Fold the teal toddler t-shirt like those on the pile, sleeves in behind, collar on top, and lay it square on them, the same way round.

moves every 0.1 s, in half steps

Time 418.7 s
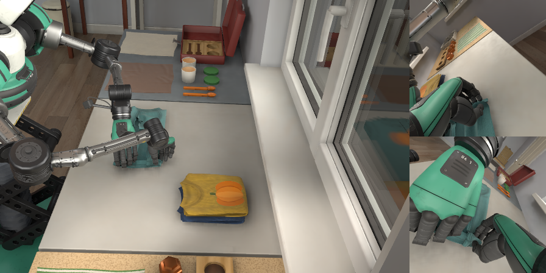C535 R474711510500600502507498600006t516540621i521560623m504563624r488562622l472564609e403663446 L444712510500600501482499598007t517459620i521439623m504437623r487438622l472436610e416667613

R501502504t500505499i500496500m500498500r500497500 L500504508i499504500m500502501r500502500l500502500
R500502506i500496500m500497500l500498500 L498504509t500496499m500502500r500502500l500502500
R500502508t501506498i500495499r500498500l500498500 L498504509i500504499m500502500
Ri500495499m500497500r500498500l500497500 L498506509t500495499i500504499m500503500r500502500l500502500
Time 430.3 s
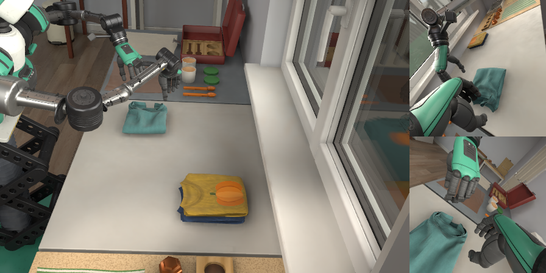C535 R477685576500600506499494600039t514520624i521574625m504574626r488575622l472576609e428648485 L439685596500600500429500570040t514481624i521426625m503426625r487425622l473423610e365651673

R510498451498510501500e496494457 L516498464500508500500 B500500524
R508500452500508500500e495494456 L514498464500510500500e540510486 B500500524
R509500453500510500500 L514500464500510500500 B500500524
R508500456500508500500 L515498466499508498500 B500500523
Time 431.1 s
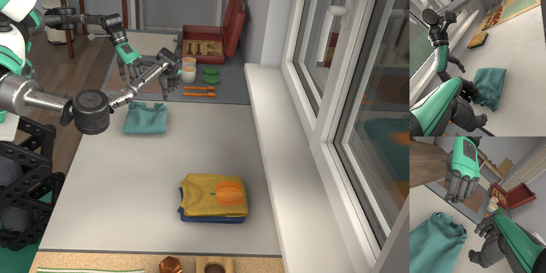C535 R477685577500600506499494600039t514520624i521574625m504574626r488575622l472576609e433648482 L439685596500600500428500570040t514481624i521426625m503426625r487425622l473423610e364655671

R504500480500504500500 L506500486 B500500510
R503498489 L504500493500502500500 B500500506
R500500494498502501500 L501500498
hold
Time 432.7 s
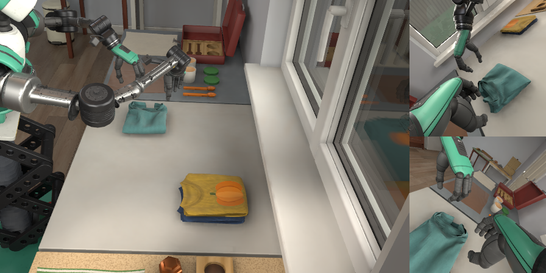C535 R479686578491600501492499600042t515518624i521576625m504576626r488576622l472578609e436647490 L440685595500600492401501516043t515482624i521425625m504424625r488424622l473422610e365658670

R501502504498496507500 L501500496496460501500
R503502503498496507500l500501500 L501500496496462501500
R501502504497496505500 L500500494494462502500e525502486
R501502504499496504500 L502500493494462502500
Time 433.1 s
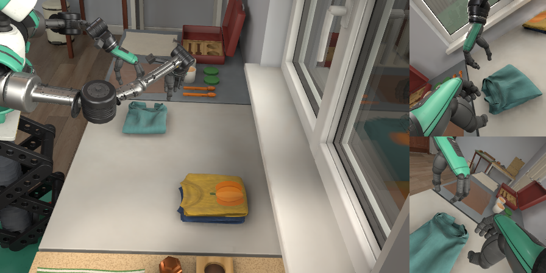C535 R479686579487599499489500599043t515518624i521576625m504576626r488577622l472579609e436647494 L440685594502599488401500488044t515482624i521424625m504424625r487424622l473421610e369659667

R499502504499496504500 L502500493496460499500
R497504505499496504500i500501500m500501500r500501500 L502502493498460499500m500499500r500499500
R497504505499496502500 L500504494498460499500
R496506507499496502500 L502506491495460497500
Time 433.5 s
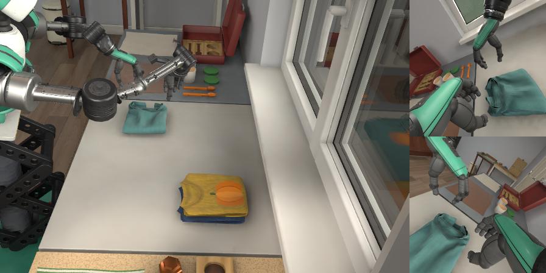C535 R479687580484599498486500599044t515518624i521577625m504577626r488577622l472579609e436647497 L441685593506599487408501462044t515483624i521424625m504423625r487423622l473421610e375661663

R494508508499498504500 L501508489495460497500
R495508510499498504500t500499500 L503510489495460497500t500501500i500499500l500499500
R494508508499498504500 L503512489498460499500
R493508511499496504500 L503514489498460499500e534510467
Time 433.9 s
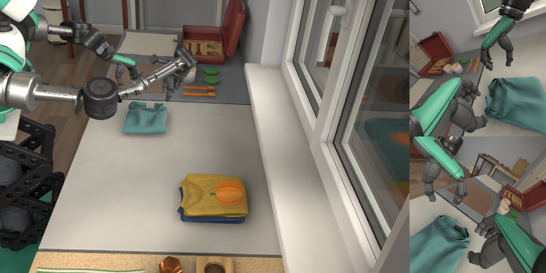C535 R478689582481598497484500599045t515517624i521577625m504577626r488577622l472579609e436648500 L441688591512598486422501437045t515483624i521423625m504423625r487423622l473421610e381665657

R492510509499496504500 L501514489497462497500e534494473
R493510511499496504500l500501500 L501512489495462497500e533482478
R493510511499496504500 L501514489495460497500e537460483
R494508508 L503512491495462497500e537440485
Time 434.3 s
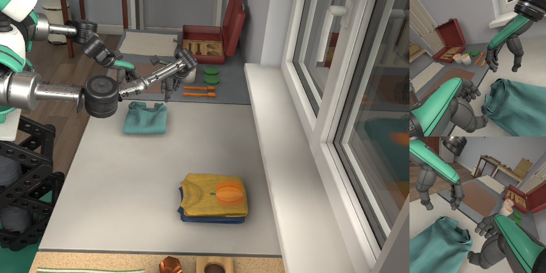C535 R476691584478598496482500598045t515517624i521577625m504577626r488577622l472580609e436649504 L442691588518598487442500419045t515483624i521423625m504423625r487423622l473421610e388662652

R493510506 L502512493498470499500e531444486
R493510506 L502512493498478501500e523464487
R492512509 L502514493500484500500e517480487
R492512509 L505514494500486500500e514486485
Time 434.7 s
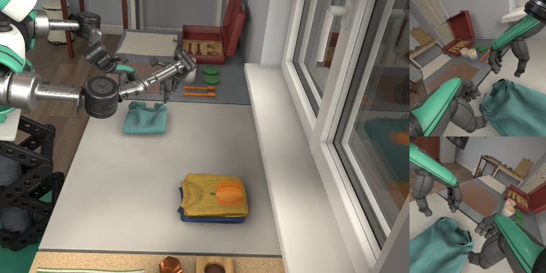C535 R475693585478598496482500598045t515517624i521577625m504577626r488577622l472580609e435650505 L443693587521597490455500411045t515483624i521423625m504423625r487423622l473421610e393653649

R492512507 L505514496499486498500e512488486
R493512504 L505516496499484498500e514490485
R493512504 L505516496499484498500e514492485
R493512506 L506516498500486500500e512494486
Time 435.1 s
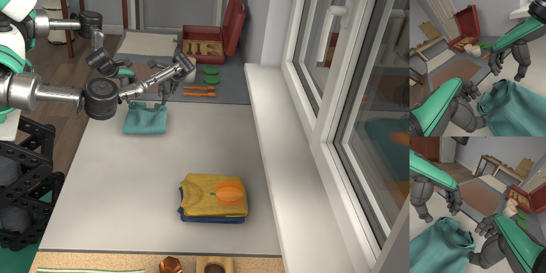C535 R474696586478598496482500598045t515517624i521577625m504577626r488577622l472580609e435651505 L444697587523597492465500406045t515483624i521423625m504423625r487423622l473421610e396651647

R495508504 L504508499500492500500
hold
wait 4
L499500498
hold
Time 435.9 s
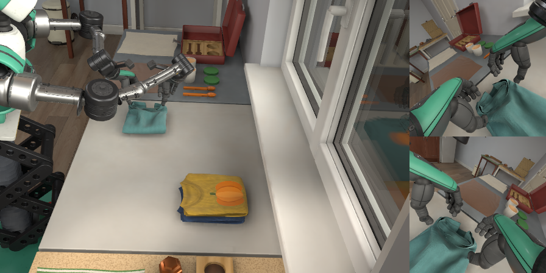C535 R473696587478598496482500598045t515517624i521577625m504577626r488577622l472580609e435652504 L444697587523597492467500406045t515483624i521423625m504423625r487423622l473421610e397651645

L499498498
hold
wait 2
R499512504498500501500t500501500i500499500m500499500r500499500l500499500 L501512504498500501500t500497500i500501500r500501500l500501500e499490504
R498524509t500502500i500498500m500498500r500498500l500497500 L504526507t500493500i500503500m500502500r500502500l500503500e498484507
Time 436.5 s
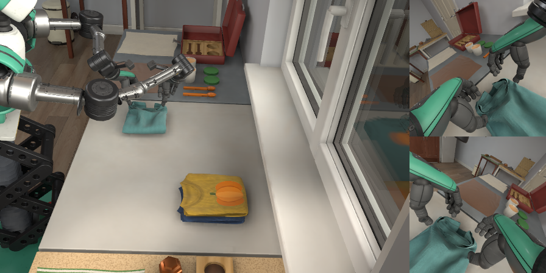C535 R473698587478597496482500598044t515517624i521576625m504576626r488577622l472579609e435652505 L445699587523597492467500406044t515482624i521423625m504423625r487423622l473421610e397650645

R499532511496500501500t500505499m500498499 L505532511498500501500t500499500i499500500m501500500e496490507
R498530509t500502500i500498500m500497500r500498500 L505528511498500499500t500495499i500503500m500502500r500503500l500503500e492502509
R498528509t500503500m500499500r500498500l501498500 L501528510496500499500t500501500i500502500m500502500l500500499e491510511
R499526511498500499500t501507499i500496499m500497499r500497500l501497500 L501526510t500498500i500501500m500501500r500504500l500504500
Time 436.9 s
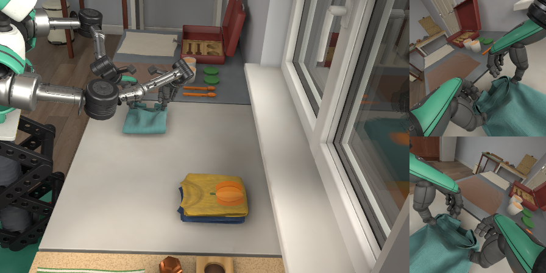C535 R473703589478597494482501598039t515520624i521574625m504574625r488575622l472577609e434654509 L445704588523597490467498406038t515478624i521426625m504425625r487426622l473424609e395650647

R499524511t500500501i499500500m500499500 L499524511498500501500t500493499i500503500m500502500r500504500
R499520511498500499500t500505500i500497500m500498500r500495500l500495500 L501520510498500501500t501485497i500507499m500503499l500504500
R498518507t499498501i500500501r500499500l499500500 L498518507t501484497i500508499m500505499r500503500
R499514504t500503499i500499500r500496500l500497500 L499516502t501490498r500503500l500503500
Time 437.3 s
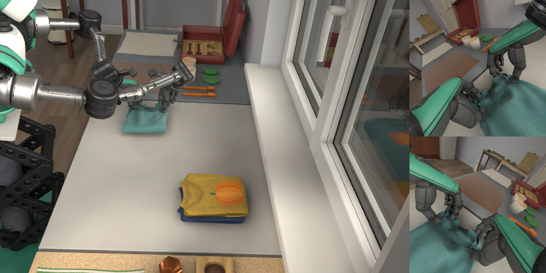C535 R473708591478597493482503598033t515524625i521572625m504572625r488571622l472573609e433655512 L445709590522597489467497406019t516465622i521433624m504429624r487430622l473428609e394652649

R500514500t500507499i500497500m500498500r500496500l500496500 L498514501t500499500m500503500r500504500l500504500
R500512500t500506499 L500512500t499503501r500504500l500504500
R500510500t500503500i500499500 L500510500t499505502i500499501l500503500
R501508502i500499500m500499500r500498500l500498500 L500508500t499505502m500500501r500502500l500502500
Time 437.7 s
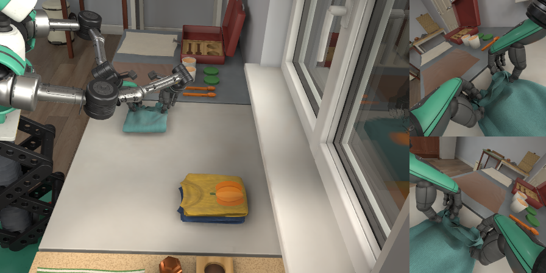C535 R473710591478597493482503598027t516528624i521569625m504570625r488567622l472568609e433656513 L445711590523597489467497406018t516465622i521433625m504431624r487435622l472433609e394653649

Rm500499500r500498500l500498500 L500506500t499505502m500500501
Rt499500500 Lm500501501r500502500l500502500
Rr500499500 Lm500501500
Rr500499500l500499500 Lr500502500
Ri500501500 Lt499505501l500501500
Rt499500500
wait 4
Lt499505502
hold
hold
hold
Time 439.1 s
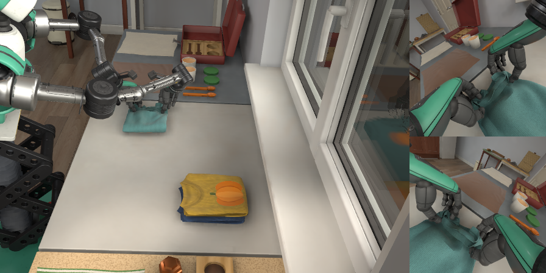C535 R473710591478597493482503598028t516526624i521570625m504569625r488564622l472566609e433656513 L445711590523597489467497406019t516466623i521433625m504432625r487438622l472436609e394653649

Lr500501500
Lm500501500
hold
hold
Lt499505501l500501500
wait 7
R501506496 L499506496l500499500
R500504494i500498500m500498500r500503500l500503500 L500504494r500498500l500498500
R500504494t500503500m500499500r500501500l500501500 L500504494500500500500t499507501r500496500l500495500
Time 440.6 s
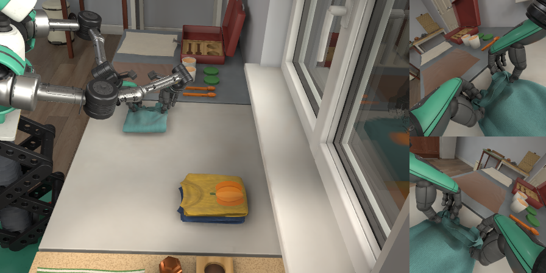C535 R473710590478597493482503598027t516527624i521569625m504569625r488565622l472566609e433656513 L445711590523597489467497406018t516466623i521433625m504433625r487438622l472436609e394653649

R500504494t500509498i500495499m500498499r500499500 L500506494t499505501i500502500m500502500r500497500l500497500
R500506494t501516496i500492498m500496499l500498500 L500506494t499501501m500501500r500502500l500502500
R500504494t501518495i500491498m500495499r500498500l500498500 L500504492t500495499i500504499m500502499r500503500
R500504494r500498500l500498500 Lt501489497i500507498m500503499
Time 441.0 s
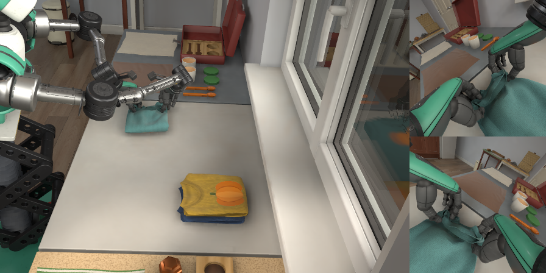C535 R473710589478597493482503598008t517540621i521562624m504565624r488564622l472566609e433657511 L445711589523597488467497406016t516465623i521435625m504434625r487437622l472435609e394653648

Ri500495499m500495499r500497500l500497500 L500506494t501486495i500509497m500504498r500502500
R500502494t500507498i500495499r500497500l500497500 L501504496m500504499
Rm500495499l501497500 L500504494l500501500
R500502494i499494498r500498500l501498500
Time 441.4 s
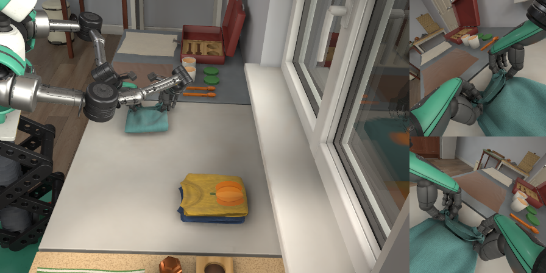C535 R473710589478597493482503598003t517543621i521561624m504562624r488561622l472563609e433657510 L445711588523597489467497406005t516458620i521439624m504437624r487438622l472436609e395654647

Rt500508497i499493498m500496499r500498500l500498500 L500504494t501492498i500506499r500502500l500501500
Rm500496499r500498500l500498500 Lm500503500l500501500
Rm500496499 Lm500503499
Ri500493498m500496499r500499500 Lt501491497i499508498m500505499r500502500l500502500
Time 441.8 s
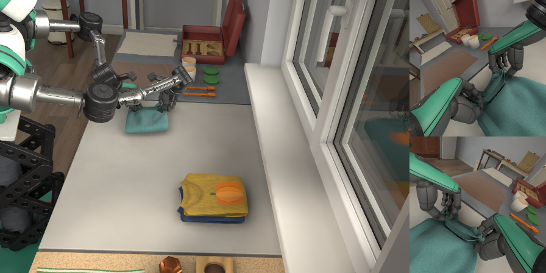C535 R473710588478597493482503598002t517543621i520560624m504561625r488558622l473560609e433657510 L445711588523597489467497406004t516457621i521439625m504438624r487440622l472438609e395654647

Rt500509497r500499500l500499500 Lr500503500l500502500
Ri500492498m500496499
Rr500499500 Lt501490496i500508497m500505499l500502500
Rt500509496m501495498r500499500l500499500 Li500509497
Rt500510496i500491497
Rm500495498r500499500l500499500 Lr500501500
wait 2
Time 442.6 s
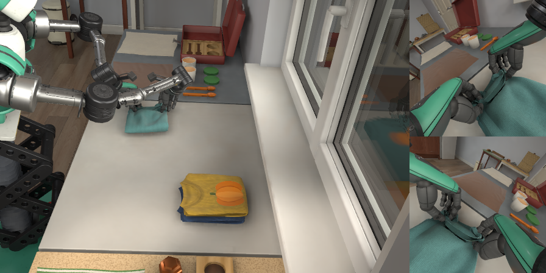C535 R473710588478597493482503598002t517543622i521560625m504560624r488556622l472558609e433657510 L445711588523597489467497406003t517457622i521440625m504439625r487442622l472441609e395654647

R501498498 L499498498r500501500
R501490498502500501500 L499492496502500501500
R501484496 L501486496
R501482496504500501500l500499500 L500482494504500501500t500492497i499507498e508486491
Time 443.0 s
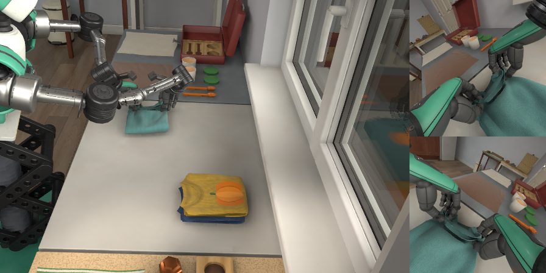C535 R473708588478597494482502598001t517543622i521560625m504559624r488556622l472558609e433657509 L446709587523597490467498406003t517457622i521440625m504440625r487443622l472441609e396653646

R500480494m501496499 L499480496t499497499i499504499m500502499
R498478494504500499500 L498478494504500499500t499499500i499503499r500501500l501501500
R498476494504500501500r500499500 L500478494504500499500m500501500
R500474494506500500500m500496498e506490479 L502474491506500500500
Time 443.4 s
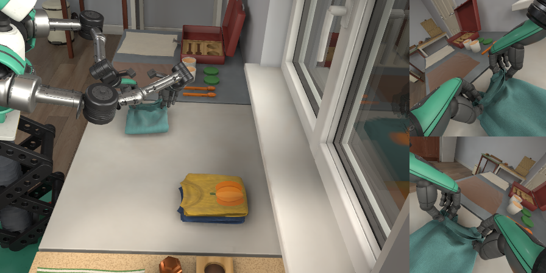C535 R473704587478597497482499598001t517543622i521560625m504559625r488556622l472557609e434656506 L445705586523597493467501406004t516459622i520440624m504440625r487444622l473442609e397651645

R501472489506500500500 L501472489506500500500e516474483
R500472487506500500500 L500470487506500500500e519458480
R500468485507500502500 L500468485506500500500e518448478
R500470485506500500500t500511496 L500470485506500500500e516454478
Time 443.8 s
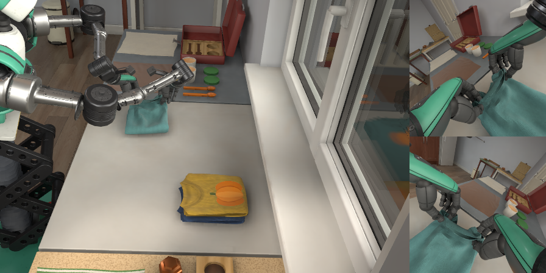C535 R473698584478597501482494598001t517543622i521560625m504559624r488555622l472557609e435654501 L446699584523597497467505406004t516459623i520440624m504440625r487444622l473442609e400644641

R501478489504500501500 L499480490504500501500e511468482
hold
Ri499490497
hold
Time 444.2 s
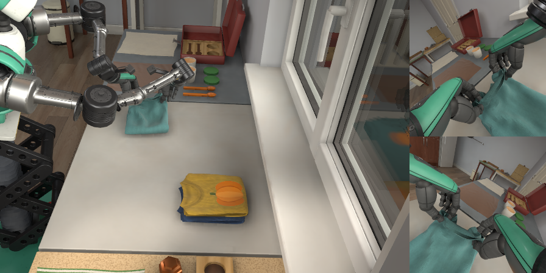C535 R473696583478597503482493598001t517544622i521560625m504559624r488555622l472557609e435653499 L446697583523597499467506406004t516459623i520440624m504440625r487444622l473442609e402640639

Rm500495498
Rt500511495l500499500
hold
Rr500499500
R499502502 L499502502
R498512509496500499500m501496499 L498512509496500499500e495492510
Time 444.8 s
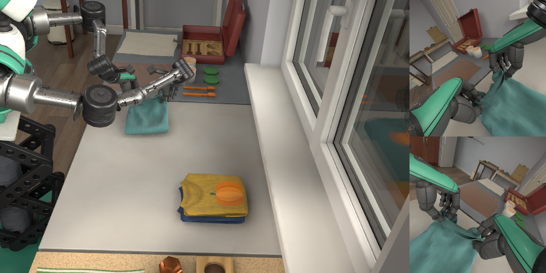C535 R473697584477597503482493598001t517543622i521560625m504558624r488554622l472556609e435654499 L445698583523597498467506406004t516459623i520440624m504440625r487444622l473442609e402640639

R499524517491500498500 L499522517492500500500e489486520
R497528520489500499500 L500526521490500501500e486492523
R499524517491500498500 L499524519490500501500
R500518513491500498500i500490497 L500520513491500498500
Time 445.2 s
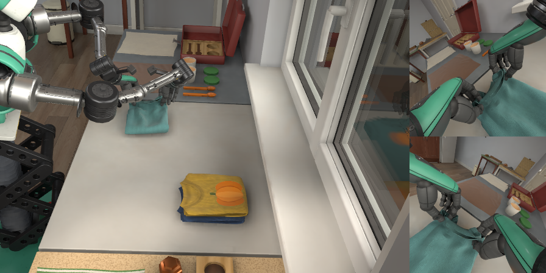C535 R473701587478597497482499598001t517543622i521560625m504558625r488554622l472556609e435654505 L446702586522597493467500406004t516459623i520440624m504440625r487444622l473442609e399639643

R498518509491500498500 L498518509491500498500
R498514509492500500500t500512495m500495498 L498516507492500500500
R500514506492500500500 L500514506492500500500
R500510506491500498500 L500510506492500500500
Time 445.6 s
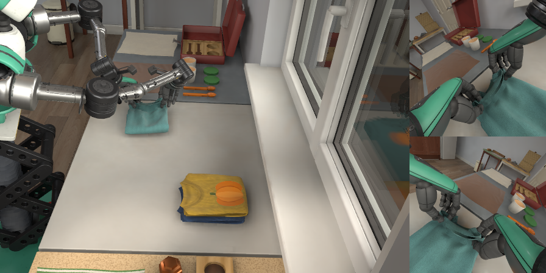C535 R473705588478597490482506598001t517543622i522560625m504558625r488554622l472556609e434653510 L446706588523596486467494406004t516459623i520440624m504440625r487444622l473442609e397641647

R501508504491500498500 L500508506491500498500
R500506506t500506498i499493498m500498499r500502500l500502500 L500506506t500501500i500502500r500499500l500499500
R498506509t499496501i499499499m500502500r500506500l500506500 L498508509t500507501i501498501m500498500r500495500l499494500
R497506511502500499500t498486502i500505500m500507500r500508500l499510500 L499506511502500501500t500512502i501495501m500495500r500492499l500493500
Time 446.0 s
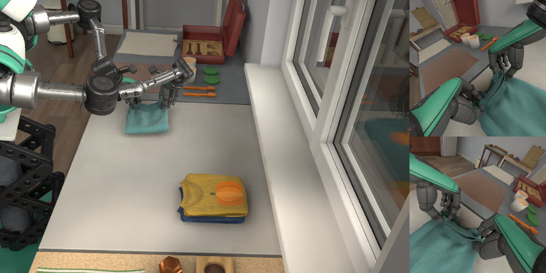C535 R473707590478597487482509598004t516540623i521559625m504559625r488558622l472560609e433653514 L445708589523596483467492406009t515463623i521439625m504439625r487441622l472439609e395642649

R500506515506500500500t498485502i500507500m500508500r500509500l500509500 L498504513506500500500t499511501i500494500r500492500l500492500
R501504516511500501500t499487502 L499502517510500499500i500496500
R500502521515500500500t500496500i500502500m500502500r500504500 L499502519513500500500t500503500
R497496520516500499500 L499498519517500501500
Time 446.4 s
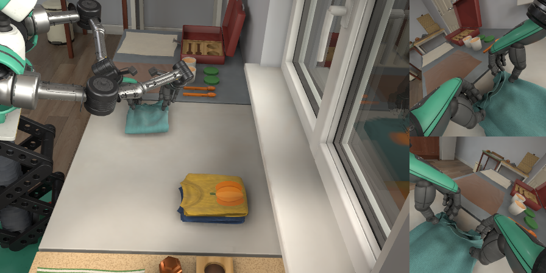C535 R473707594478597495482501598024t515527624i521566625m504566625r488566622l472567609e433654515 L445708593523597490467498406023t515472624i521435625m504435625r487435622l473432609e395642650

R499494517517500501500 L499494517517500501500
R498496509511500501500t500501500 L498496509513500500500
Rt500502500m500501500r500498500l500498500 L501498504t500499500e505490494
Rt500506499i500498500m500499500r500495500l500496500
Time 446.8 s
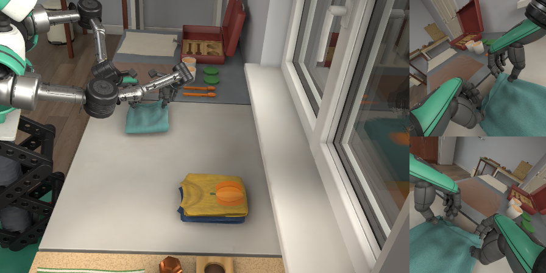C535 R473707595478597501481495598022t515529624i521565625m504566625r488565622l472566609e432656514 L445707595523597497467505406022t515472624i521434625m504435625r487434622l473432609e396641648

Rt501509498i500496499
Rt500507499
Rt500502500i500499500m500499500r500498500l501498500
R500498500t500498500
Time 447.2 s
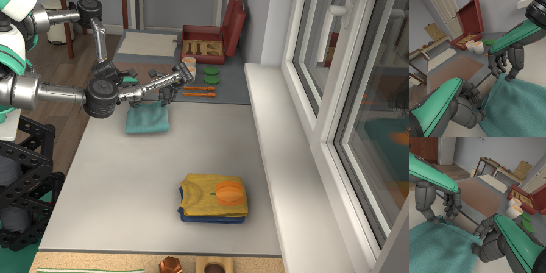C535 R473707595478597501482495598013t515535623i521562625m504565625r488561622l472563609e432656514 L445707595523597497467505406022t515472624i521434625m504435625r487434622l473432609e396640648

R499492498502500499500t500498500l500499500 L499492498t500502500i500498500m500498500r500498500l500498500
R501476496t500496500i500502500m500501500r500502500l500502500 L499478496
R501464489502500499500t500493501i500505500m500503500r500507500l500507500 L499464490502500499500t500504500i500497500m500496500r500496500l500496500
R500460485502500501500t500491501i500506500m500505500r500509500l500508500 L500460485
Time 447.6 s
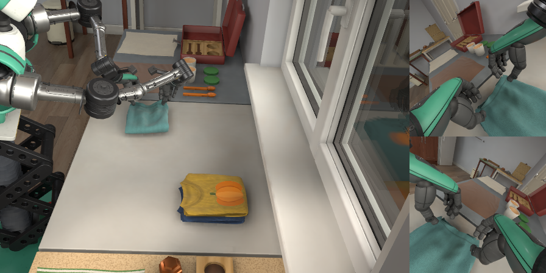C535 R473702594478598502482494598021t515530624i521566625m504566625r488564622l473567609e433655512 L445703594523597498467506406028t515474624i521432625m503432625r487431622l473429609e396639648

R499464477i500505501l500507500 L499462477502500499500t500504500i500496500m501495500r500496500l500496500
R501468468500500500500t500494501i500505501m500504501r500506500l500506500 L500468466l500497500
R501470456498500501500t500495500i500504500m500504500r500505500l500505500e510486451 L501472454498500501500t500504500i500496500m500496500r500496500l500496500
R501474441496500501500t500495500i500504500m500504500r500505500l500505500 L501474441t500504500i500497500l500497500e527478457
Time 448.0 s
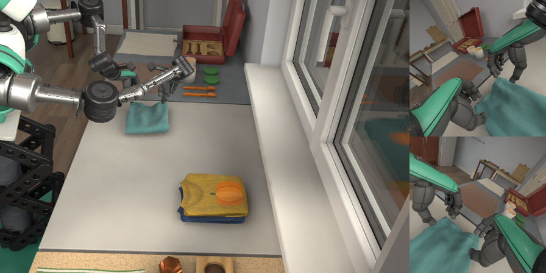C535 R473696587478598502482494598035t515522624i521572625m504572625r488572622l472574609e435653504 L445697587523597497467505406036t515478624i521428625m504427625r487427622l473425609e399637643

R502478430496500501500t500497500r500502500l500503500 L501476433496500499500t500504500i500496500m500496500r500496500l500496500e529458443
R502482429t500496500i500504500m500504500r500504500l500504500 L502480429t500504500r500497500l500497500e527450438
R501488433496500501500m500504500 L500488431496500501500i500497500m500497500r500497500l500497500e523468439
R501496439t500497500i500503500 L501496439496500501500e519488446
